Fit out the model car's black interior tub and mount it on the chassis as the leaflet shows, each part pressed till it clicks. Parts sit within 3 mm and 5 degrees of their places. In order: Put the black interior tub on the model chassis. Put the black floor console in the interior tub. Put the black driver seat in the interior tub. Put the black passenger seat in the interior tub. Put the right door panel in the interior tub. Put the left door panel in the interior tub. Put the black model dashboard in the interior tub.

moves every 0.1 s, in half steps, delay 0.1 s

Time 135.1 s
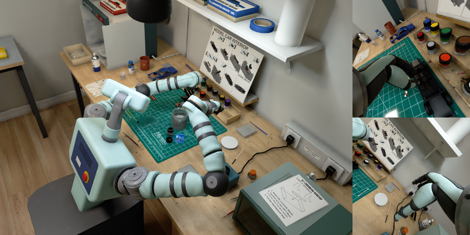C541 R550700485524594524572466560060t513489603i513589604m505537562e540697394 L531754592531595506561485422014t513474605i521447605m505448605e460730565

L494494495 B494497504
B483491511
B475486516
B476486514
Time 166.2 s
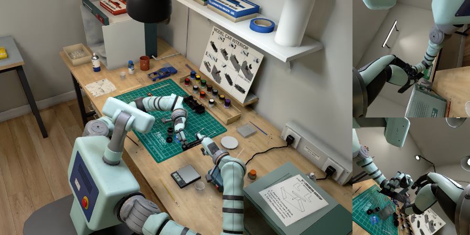C541 R531704446470565569458425552019t514517591i514562592m505537562e546733345 L519713453543569442514558580000t512466604i520457606m505456605e462734540

R484494473479510492500e488470479 L518504547509482516500
R480494466474514489500e482460472 L524506562512476519500
R479494462473516487500e474452468 L526506568512472519500
R480496460471518487500e474454466 L529508571512470519500
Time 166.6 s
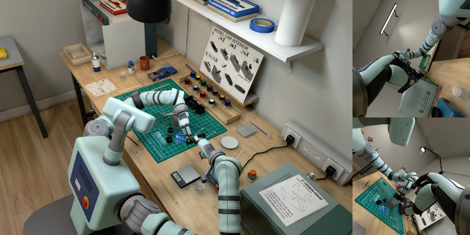C541 R528704440480577560459438567019t514517591i514562592m505537562e543726340 L524715465542578454493553584000t512466604i520457606m505456605e458729544

R481496457471520487500e465452466 L529508571511470518500
R481500457473520487500 L527512571511468518500
R482500459473520487500 L525510572511468516500
R483504457476522488500 L525512572510468514500
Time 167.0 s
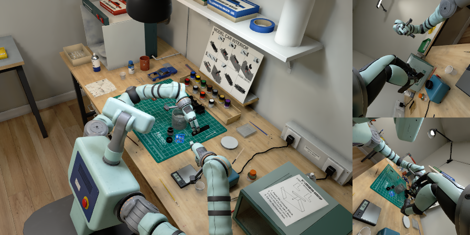C541 R526705430497589545466457584019t514517591i514562592m505537562e535716332 L531718481539587470467544584000t512466604i520457606m505456605e452722547

R491510455478526490500 L523514572510466512500
R499512452481530491500 L521514573509464510500
R503516451484532494500 L517516574509464508500
R505518451488532495500 L513518575506464507500
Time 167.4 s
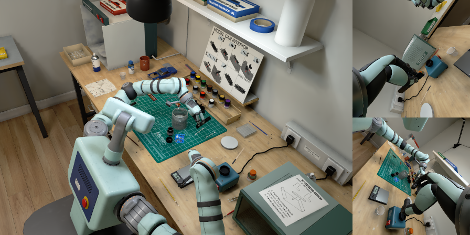C541 R525708420512595530482473595019t514517591i514562592m505537562e533717329 L536722498536592485443534574000t512466604i520457606m505456605e447718549

R507520452488534493500 L510520576504462505500e471488508
R510522454488534493500 L507522575501462502500
R519526459492534494500 L505522574500462500500
R530534466495536497500 L505524576500462500500
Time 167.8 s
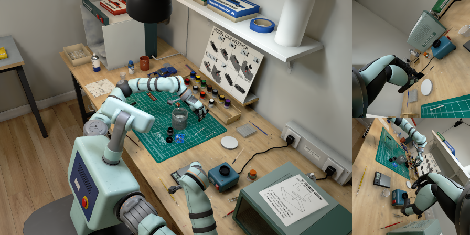C541 R528713409523596518506480598019t514517591i514562592m505537562e532724327 L538728515536593497423531555000t512466604i520457606m505456605e440715551

R540538472498536499500 L507524575500462500500
R543538477500532500500 L505524576500462500500
R535530484500524500500 L505522574499462498500
R523518491500516500500 L505522576499462496500
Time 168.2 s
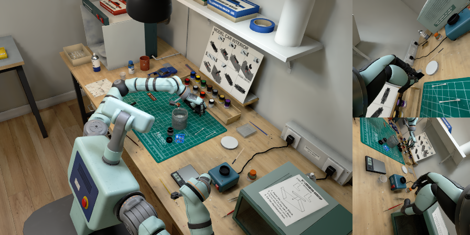C541 R538722403526596512531480593019t514517591i514562592m505537562e530734325 L540734532535593507410532531000t512466604i520457606m505456605e435716553

R512508497500510500500 L503524574498464499500
R504502499 L499526575496464499500
L496526572494464502500
R498498499 L493528569491464505500i498507497m500504498
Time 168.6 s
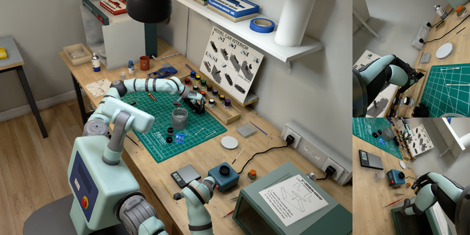C541 R541724402527596510536480591019t514517591i514562592m505537562e529737324 L541740549533593513406533504000t512466604i520457606m505456605e432717554

L488528568489464505500
L485528565488466508500
L485528563488466510500
L484528561486466510500
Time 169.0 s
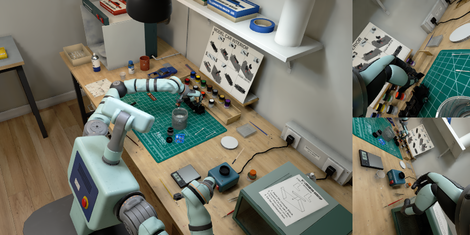C541 R541724402527596510536480591019t514517591i514562592m505537562e529737324 L538747564524596512407527476000t512466604i520457605m505455605e432719554

L484526559487468512500e520498496
L482528559487468512500
L481526557487468514500
L481524551489472513500
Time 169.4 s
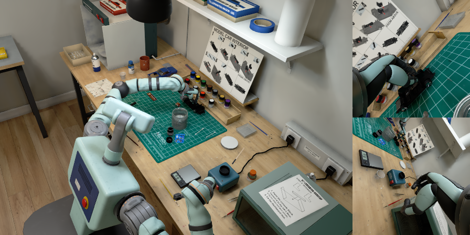C541 R541724402527596510536480591019t514517591i514562592m505537562e530737324 L535754578513599506414514451000t512466604i520457605m505455605e434719553

L486518537493478510500
L490510524496486507500
L493504512497492505500
hold
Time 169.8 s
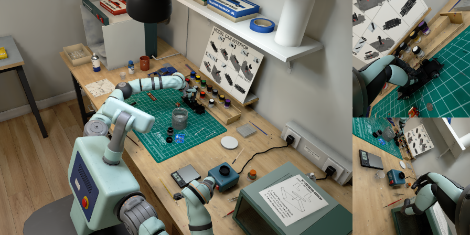C541 R541724402527596510536480591019t514517591i514562592m505537562e530737324 L532758585505600501421505438000t512466604i520457605m505455605e438720552

hold
hold
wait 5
L496502501494504493500
L497506503489508491500t503489496
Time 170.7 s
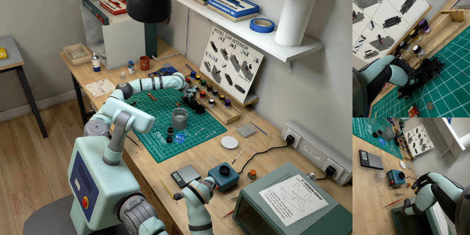C541 R541724402527596510536480591019t514517591i514562592m505537562e530737324 L532758585505600501422504438000t512466604i520457605m505455605e439720552

L499510502491506492500
L498512499
L496506499
L496500501
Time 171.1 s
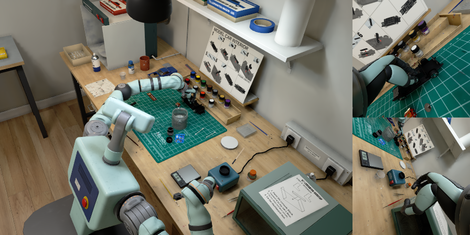C541 R541724403527596510536480591019t514517591i514562592m505537562e530737324 L532761586510599495420505441000t513466604i520457605m505455605e437722553

L498502501503500503500
L497508497506500507500
L499512496508500506500
L501514496507500504500
